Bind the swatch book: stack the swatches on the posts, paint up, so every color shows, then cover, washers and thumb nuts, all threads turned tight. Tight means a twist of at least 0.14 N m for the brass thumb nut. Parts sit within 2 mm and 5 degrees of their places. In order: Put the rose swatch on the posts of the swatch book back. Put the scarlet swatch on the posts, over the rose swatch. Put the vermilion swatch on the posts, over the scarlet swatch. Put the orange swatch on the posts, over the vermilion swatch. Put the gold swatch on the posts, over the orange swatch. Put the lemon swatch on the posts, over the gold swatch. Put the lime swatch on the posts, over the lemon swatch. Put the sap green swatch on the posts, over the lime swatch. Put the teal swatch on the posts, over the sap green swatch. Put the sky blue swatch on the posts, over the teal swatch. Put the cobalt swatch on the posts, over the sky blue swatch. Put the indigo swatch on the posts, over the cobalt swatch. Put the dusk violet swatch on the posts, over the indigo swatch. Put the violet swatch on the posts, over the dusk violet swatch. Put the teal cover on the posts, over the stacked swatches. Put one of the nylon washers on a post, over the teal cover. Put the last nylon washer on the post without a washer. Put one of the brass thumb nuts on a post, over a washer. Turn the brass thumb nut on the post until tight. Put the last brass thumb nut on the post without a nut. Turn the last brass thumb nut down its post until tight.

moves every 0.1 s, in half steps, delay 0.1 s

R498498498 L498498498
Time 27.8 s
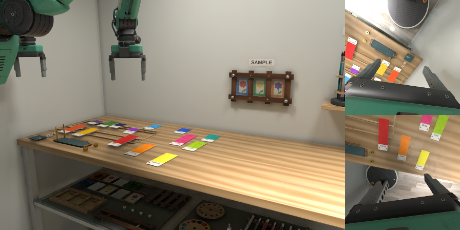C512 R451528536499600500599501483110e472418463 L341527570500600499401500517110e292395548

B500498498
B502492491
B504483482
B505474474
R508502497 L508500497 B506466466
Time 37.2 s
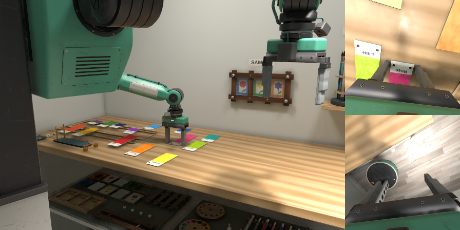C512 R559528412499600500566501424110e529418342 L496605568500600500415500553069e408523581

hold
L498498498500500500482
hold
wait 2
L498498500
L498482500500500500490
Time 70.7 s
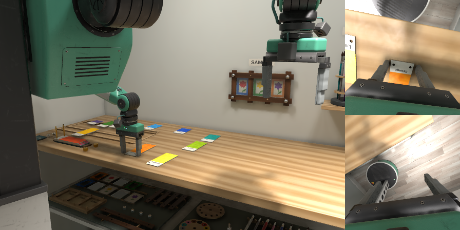C512 R559528412499600500566501424110e529418342 L449605538500600500415500553069e375518584

hold
L498498498500502500482
hold
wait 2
L500496500
L498474500e503484508
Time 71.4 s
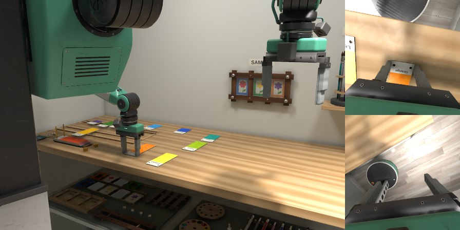C512 R559528412499600500566501424110e529418342 L449605538500600500416500554058e375518584

L495448505502502500490
L478434530502514500500
L458432557500526500500
L440450580500538500500
L427472590500546500500
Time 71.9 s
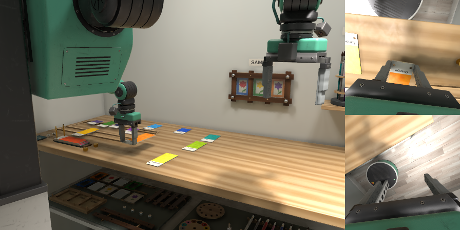C512 R559528412499600500566501424110e529418342 L445592544500600501422500562058e368508587

L416484588498550500500
L407486579498552500500
L397486567498554498500
L393486555498554498500
L388486546498554498500
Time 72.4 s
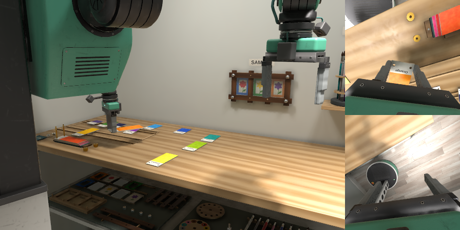C512 R558528412499600500566501424110e529418342 L423586567501600498458502591058e341489582

L385484540497554496500
L384484536495554495500
L384486532495552495500
L381486530497554496500e442446438
L383486530497554494500e450454439
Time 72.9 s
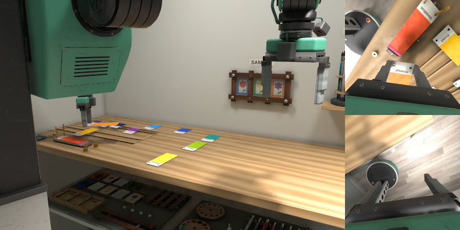C512 R558528412499600500566501424110e529418342 L392583578503600493507507599058e319471567

L387486528495552495500e459458446
L395488526497548494500e471466456
L420500522499534496500e484478474
L448510516500518498500e495494491
L475510508500508500500
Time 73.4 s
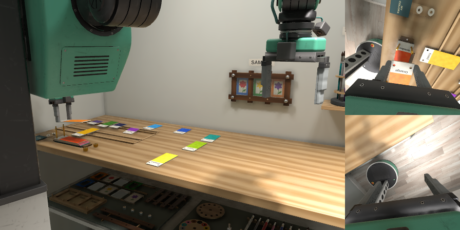C512 R558528412499600500566501424110e529418342 L364581587504599488548508587058e309461554

L494502501
hold
hold
hold
hold
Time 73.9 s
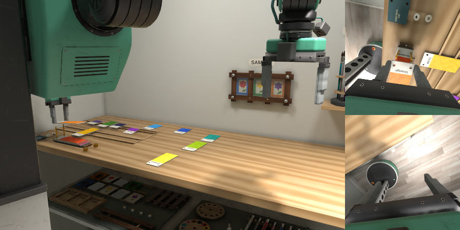C512 R558528412499600500566501424110e529418342 L361582588504599488551508585058e308461554

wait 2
L501498496
hold
L500498498
hold
L498500500498500498500
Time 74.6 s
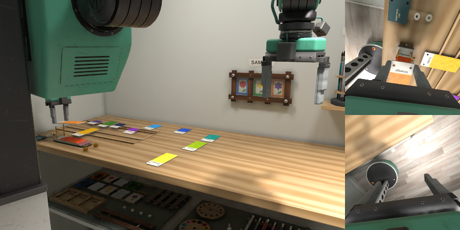C512 R558528412499600500566501424110e529418342 L361582588504599488551508585058e308461554

L494502501
L490504504
L490504504
L490502504
L490504504
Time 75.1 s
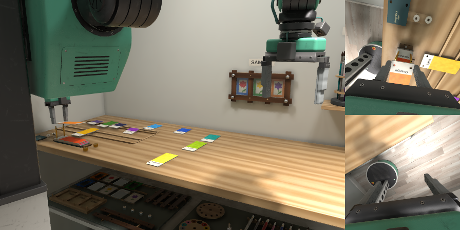C512 R558528412499600500566501424110e529418342 L360583589505599487551509585058e309461554

L492506501
L496506501
L498506498
L500508498
L500508498
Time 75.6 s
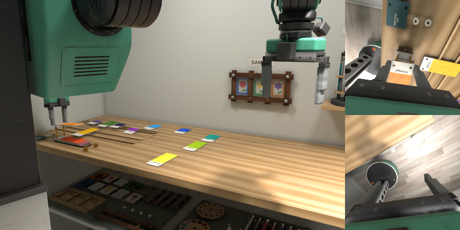C512 R558528412499600500566501424110e529418342 L358585590505599487551509585058e309462555

L500498498
hold
hold
hold
hold
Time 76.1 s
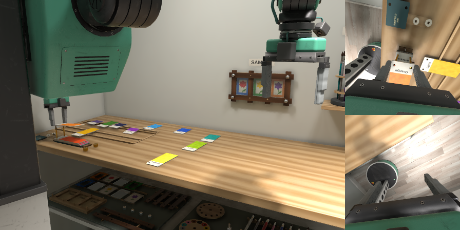C512 R558528412499600500566501424110e529418342 L358585590505599487551509585058e309462555

hold
L501488496
L505480495
L509482493
L513488490
L509494491
